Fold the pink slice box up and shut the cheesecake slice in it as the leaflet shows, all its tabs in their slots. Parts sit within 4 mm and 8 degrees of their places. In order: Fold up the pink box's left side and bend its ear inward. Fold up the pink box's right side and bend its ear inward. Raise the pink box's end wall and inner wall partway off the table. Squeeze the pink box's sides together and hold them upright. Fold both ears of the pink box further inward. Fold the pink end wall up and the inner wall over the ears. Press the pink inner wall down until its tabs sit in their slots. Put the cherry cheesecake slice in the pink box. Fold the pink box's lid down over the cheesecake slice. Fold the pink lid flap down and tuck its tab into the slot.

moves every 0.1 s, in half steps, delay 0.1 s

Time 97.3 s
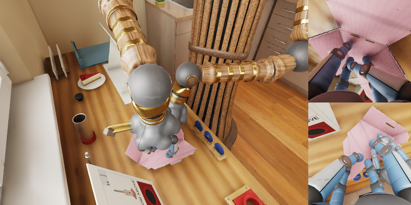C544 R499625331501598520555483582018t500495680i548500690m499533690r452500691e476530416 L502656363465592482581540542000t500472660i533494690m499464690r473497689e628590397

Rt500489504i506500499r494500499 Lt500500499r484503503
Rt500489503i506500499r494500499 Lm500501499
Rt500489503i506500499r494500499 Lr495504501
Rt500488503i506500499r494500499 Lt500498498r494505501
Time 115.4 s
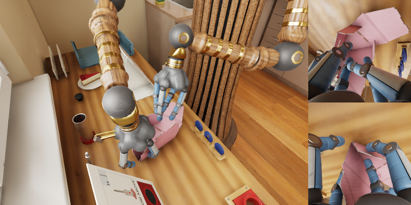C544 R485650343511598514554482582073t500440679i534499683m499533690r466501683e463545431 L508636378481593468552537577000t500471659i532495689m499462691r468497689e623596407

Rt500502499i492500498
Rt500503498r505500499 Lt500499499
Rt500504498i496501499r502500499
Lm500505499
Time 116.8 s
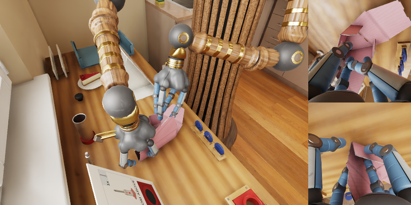C544 R485650343511598514554482582069t500444677i528500682m499533690r471502682e463545431 L508636378481593468552537577000t500473660i535497690m499464690r465498690e623596407

Li506502500m500504499r494501500
Li506501500r494500500
Li506500500r494500500
Li506500500r494500500
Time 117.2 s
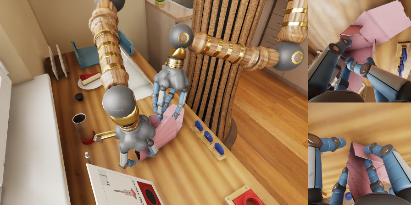C544 R485650343511598514554482582069t500444677i528500682m499533690r471502682e463545431 L508636378481593468552537577000t500472660i542500690m499464690r458500690e623596407

Li506500500r494500500
Li506500499r494500500
Li506500499r494500499
Li506500499r494500499
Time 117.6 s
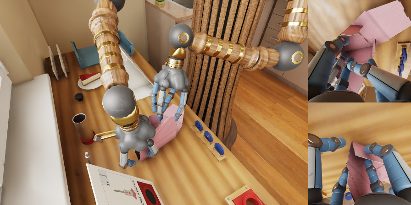C544 R485650343511598514554482582069t500444677i528500682m499533690r471502682e463545431 L508636378481593468552537577000t500472660i548500689m499464690r452500690e623596407

Li506500499r494500499
Li506500499r494500499
Li506500499r494500499
L506508508i506500499r494500499
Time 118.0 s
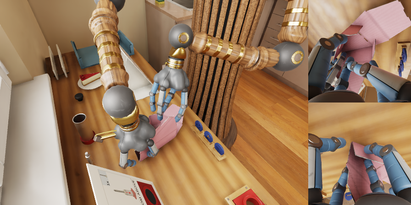C544 R485650343511598514554482582069t500444677i528500682m499533690r471502682e463545431 L508636378481593468552537577000t500472660i555500688m499464690r445500688e623596407

L513522516502500499500i506500498r494500499
L514536515504500498500i506500498r494500498
L510544511503500496500i506500498r494500498
L505544506i506500498r494500498e501502506
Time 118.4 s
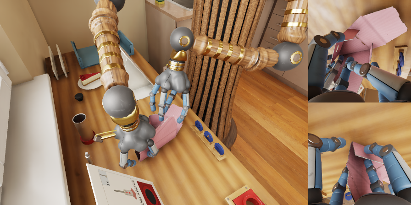C544 R486649343511598514554482582069t500444677i528500682m499533690r471502682e463545431 L510642381482594470552535578000t500472660i562500686m499464690r438500687e625598412

L502536499i506500498r494500498
L500524496i506500498r494500498
L498516496i504500498r494500498
R504498503 L499506498i501500498r497500498
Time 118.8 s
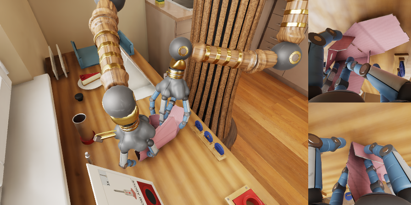C544 R485650343511598514554482582069t500444677i528500682m499533690r471502682e463545431 L510649380483594470553535578000t500472660i569500683m499464690r431500684e625599412

Li498500498r500500498
Li497500498r502500498
Li496500498r503500498
Lt500498499i492499501m500503500r508500501
Li471495509r531497508
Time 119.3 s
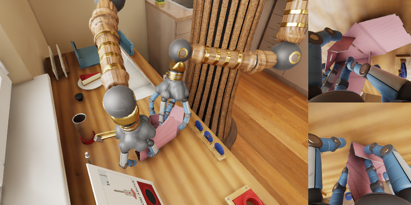C544 R486650343511598514554482582069t500444677i528500682m499533690r471502682e463545431 L510650380483594470553535578000t500472660i565500680m499464690r432500681e625599412

Li469495509m500504499r534497508
L501500502t500501500m500505499
Rt500496502 Li484498500r517499500
Ri497500499 Lt500499498i491499499m500504499r510499499
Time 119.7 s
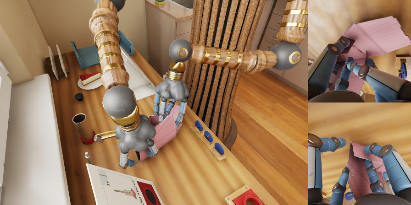C544 R486650343511598514554482582069t500444677i527500682m499533690r472502681e463545431 L510650380483594470553535578000t500472660i538495690m499463691r463497690e625599412

Ri496500499r502500499 Lt500501500i493499499r507499499
Ri495500499r503500499 Lt500501501i494499499r505499499
Rr504500499 L503498501t500500501r503499499
Lt500499499i498499500
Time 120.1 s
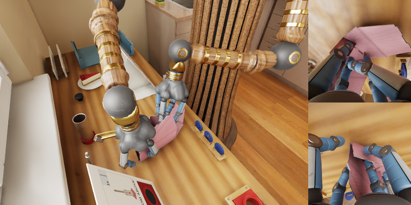C544 R486650343511598514554482582073t500440679i524500681m499533690r473501681e463545431 L510650380483594470553535578000t500474661i531495690m499465690r469497690e625599412

Rr503501499 Lt500500499i498499499
Lt500500499i499500500r500499500
Rr502501500 Li499500500
L500500496504500498500t500498499r499499500
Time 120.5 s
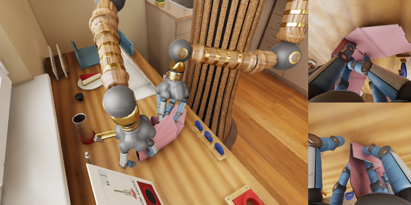C544 R486650343511598514554482582073t500440679i523500681m499533690r474501681e463545431 L510650380483594470553535578000t500474661i526495689m499465690r471497689e625599413

L493500486507498496500i505499500
L487498479507498496500i506499501r498499500
L487498479505500497500t500499499i506499501r497499501
L491498487i503499500r497499501
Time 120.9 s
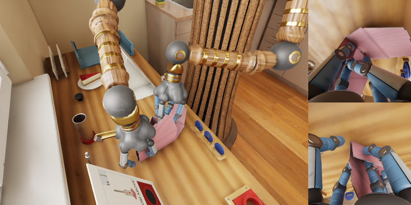C544 R486650343511598514554482582073t500440679i523500681m499533690r474501681e463545431 L508650377485596474553530580000t500473660i531495689m499464690r470497689e621596407

Li502499500r497498501
Li502498500
hold
Lr498499500
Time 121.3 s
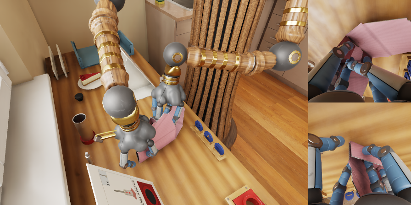C544 R486650343511598514554482582073t500440679i523499681m499533690r474501682e463545431 L507650376486596475553529580000t500473660i532496689m499464690r468496690e620595407

hold
Ri488501495r510499497 Li501497500
Ri486501493r511499496
Ri489501494
